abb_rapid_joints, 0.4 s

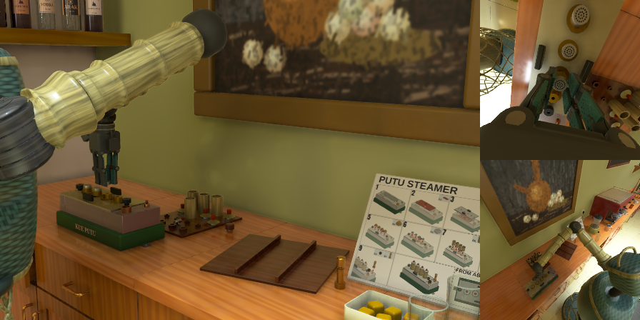R joints 114 3 68 107 -71 -64 4, 545 228 171, 0 1 -100, 100 2 0, 23. Torso joints 727. Base. Camera -324 -1175 536, 71 68 -19, 69 -72 1
MoveAbsJ [114.2,2.9,68.2,107.2,-70.7,-64.4,3.7], vmax, fine, tool0;
g_MoveTo 23.2;
Set_torso [727.1];
Set_base [0.0,0.0,0.0];

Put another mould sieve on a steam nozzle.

MoveAbsJ [112.9,2.7,67.2,107.3,-72.4,-63.5,4.4], vmax, fine, tool0;
g_MoveTo 18.6;
Set_torso [728.0];
